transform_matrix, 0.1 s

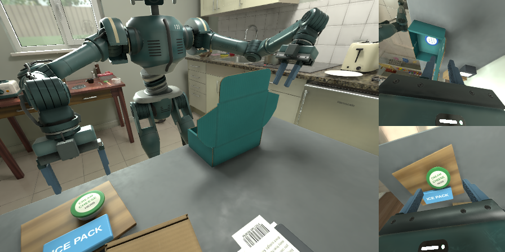R 516 -438 902, 14 1 -99, 0 100 1, 97. L 578 218 1042, -1 -50 -87, 100 0 -2, 32. Base. Camera 925 -370 1203, -76 45 -47, 52 85 -4
right matrix: -0.991 -0.001 0.137 0.516 -0.001 1.000 0.005 -0.438 -0.137 0.005 -0.991 0.902; gripper: 0.097
left matrix: -0.008 1.000 -0.014 0.578 0.868 0.000 -0.497 0.218 -0.497 -0.016 -0.868 1.042; gripper: 0.032
base: 0.000 0.000 0.000

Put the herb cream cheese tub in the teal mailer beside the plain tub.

right matrix: -0.990 0.000 0.139 0.516 0.000 1.000 0.001 -0.450 -0.139 0.001 -0.990 0.887
left matrix: -0.009 1.000 -0.013 0.578 0.868 0.001 -0.496 0.218 -0.496 -0.016 -0.868 1.042
